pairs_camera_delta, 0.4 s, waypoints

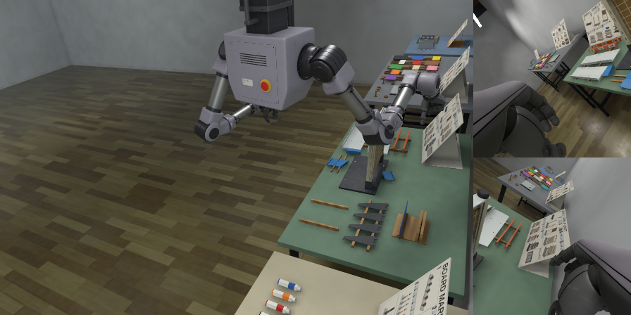R 844 -178 1623, 10 87 49, 67 -42 61, 71, tips 15 -13 123, 26 103 125, 5 44 74, -11 40 66, -27 37 59. L 186 -208 1973, 20 70 69, -72 58 -38, 25, tips 15 -27 124, 22 -67 125, 5 -66 125, -11 -40 66, -27 -38 59. Base. Camera 1095, -10 -87 -49

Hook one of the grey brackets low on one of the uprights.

R: position x=+0 y=-2 z=+3 rotation rx=+0.0 ry=-0.1 rz=-0.2 thumb thumb_x=+0 thumb_y=+1 thumb_z=+0 index index_x=+0 index_y=+1 index_z=-1 middle middle_x=+0 middle_y=+0 middle_z=+0 ring ring_x=+0 ring_y=+0 ring_z=-1 little little_x=+0 little_y=+0 little_z=+0 | L: position x=+0 y=-2 z=+2 rotation rx=+0.1 ry=+0.1 rz=-0.1 grip=+1 thumb thumb_x=+0 thumb_y=+0 thumb_z=+0 index index_x=+0 index_y=-1 index_z=+0 middle middle_x=+0 middle_y=+0 middle_z=+0 ring ring_x=+0 ring_y=+0 ring_z=+0 little little_x=+0 little_y=+0 little_z=+0 | base forward=-4 left=-5 turn_left=-0.9
